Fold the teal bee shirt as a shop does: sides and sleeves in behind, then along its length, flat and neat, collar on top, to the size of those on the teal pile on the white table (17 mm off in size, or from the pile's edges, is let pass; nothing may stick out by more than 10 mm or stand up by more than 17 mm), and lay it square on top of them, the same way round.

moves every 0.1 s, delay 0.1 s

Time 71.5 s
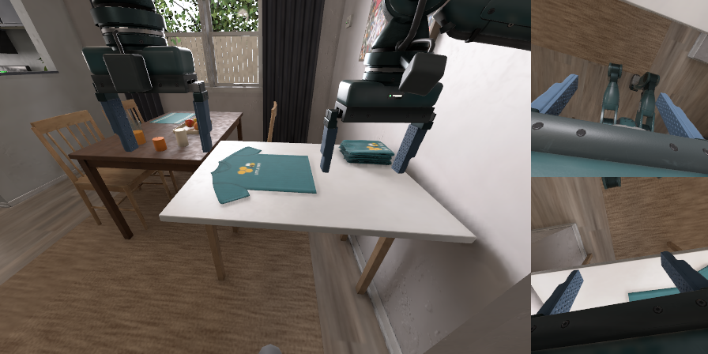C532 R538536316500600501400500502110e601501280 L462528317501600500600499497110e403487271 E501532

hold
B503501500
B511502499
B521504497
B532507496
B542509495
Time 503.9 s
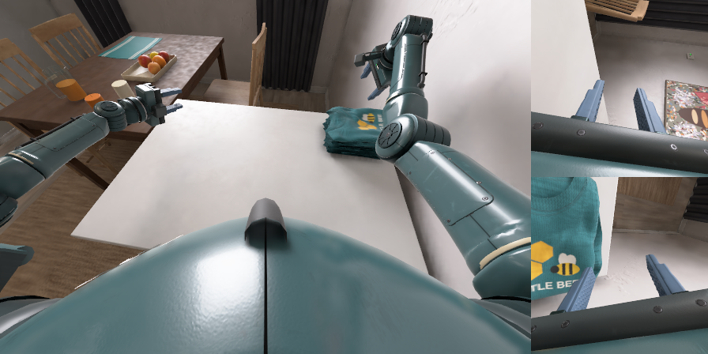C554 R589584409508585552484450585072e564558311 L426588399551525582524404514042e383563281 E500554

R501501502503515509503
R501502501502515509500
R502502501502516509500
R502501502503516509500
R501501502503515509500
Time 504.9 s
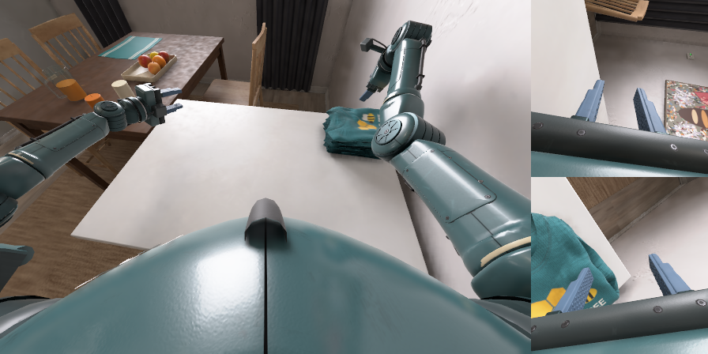C554 R590586411508583555550449570079e562558312 L426588399551525582524404514042e383563281 E500554

R502502502502516509500
R502502502502515510500
R501502502502515510500
R502502502503515510500
R501503502503514510500
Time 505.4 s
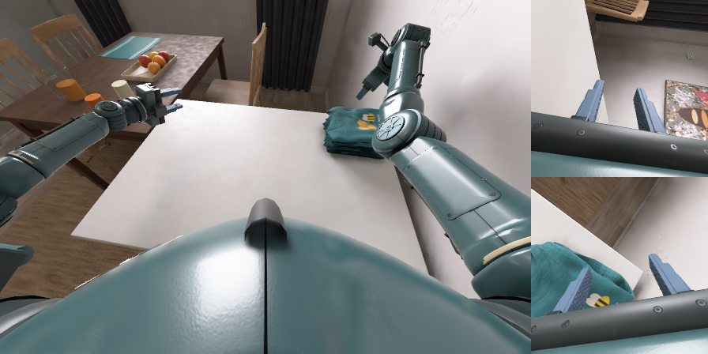C554 R591587412509582556577459549079e562557312 L426588399551525582524404514042e383563281 E500554

R501503502502515510500
R501502502502515510500
R501502502502515510500
R502503502502515510500
R502503502502515510500
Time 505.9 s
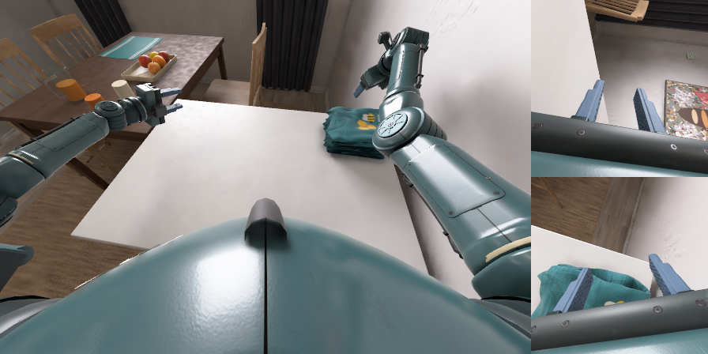C554 R592589413508582556594474523079e562556312 L426588399551525582524404514042e383563281 E500554

R502503503503515510500
R501504503503515510500
R502504502502514509500
R502503502502513509500
R501503502502513509500
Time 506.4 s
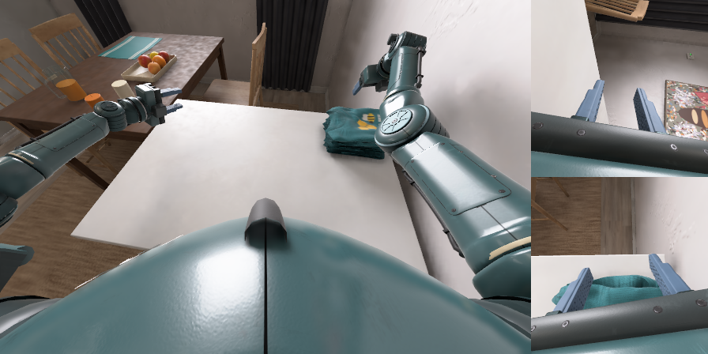C554 R593591415509581558600492496079e563555312 L426588399551525582524404514042e383563281 E500554

R501502502501510507500
R501502501501507504500
R501501500501504502500
hold
hold
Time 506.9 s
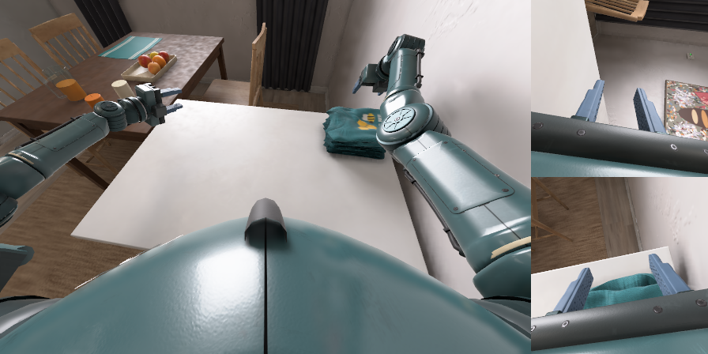C554 R593591415509581558599500484079e563554313 L426588399551525582524404514042e383563281 E500554

hold
R500502502500500500494
R502504504501500500500
R504507506503500499494
R504510507503500499500
R503512506503500500494
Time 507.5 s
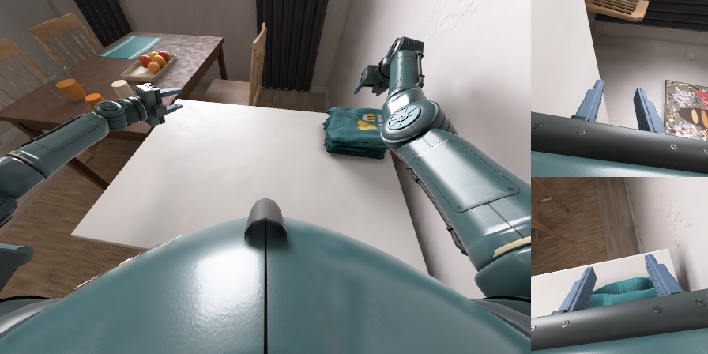C554 R594593417510580560599500484069e565553313 L426588399551525582524404514042e383563281 E500554

R503512504504500500500
R501515502503499500494
R500514501
R500514500500500500494
R500516499
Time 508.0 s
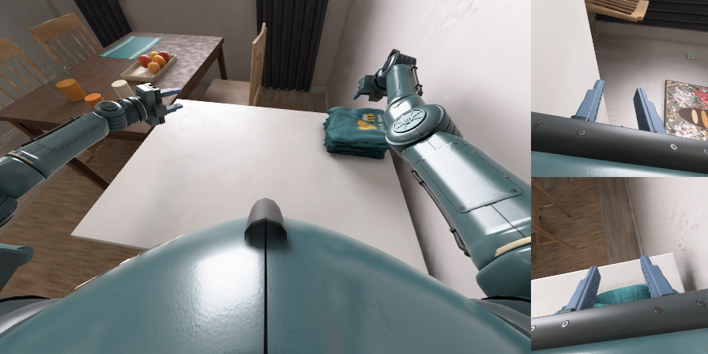C554 R595601419509577564599501485053e568555312 L426588399551525582524404514042e383563281 E500554

R500514499500500500494
R500512499
R500510499500500500494
R500506499
R500503499500500500494
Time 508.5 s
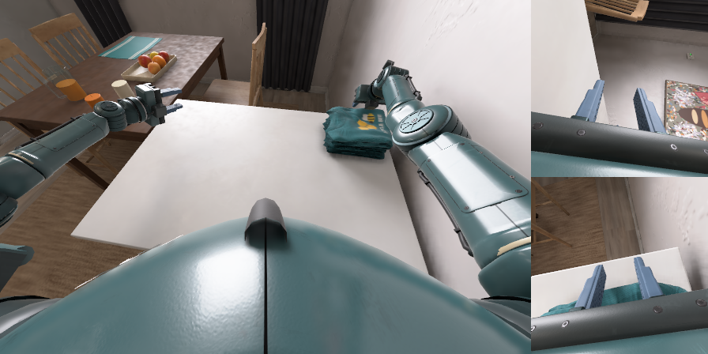C554 R595608418510577563599500484039e570555311 L426588399551525582524404514042e383563281 E500554

hold
hold
hold
R500500498499500500500
R499500497498500500500
R498500496497500500497
